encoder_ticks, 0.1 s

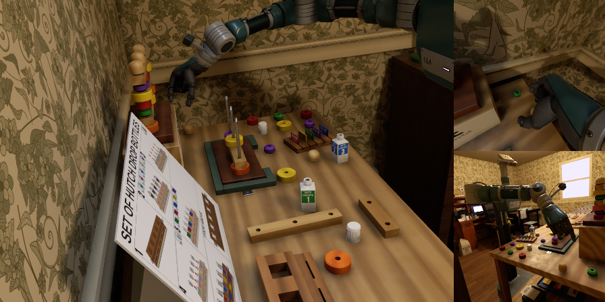R joints 90 53 -96 80 54 -58 98, 715 -316 134, 31 27 -91, 65 -76 0, 41, tips 15 8 124, 14 86 126, 6 44 74, -10 40 66, -21 39 60. Torso joints 703. Base. Camera 712 920 572, -9 -89 -45, -98 15 -10
3072,2646,956,2961,2660,1385,3163,41,15,8,124,14,86,126,6,44,74,-10,40,66,-21,39,60,703,0,0,2048

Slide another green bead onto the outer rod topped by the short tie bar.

3016,2542,960,2733,2694,1487,3077,41,15,8,124,14,86,125,6,44,74,-10,40,65,-21,39,60,707,0,0,2048
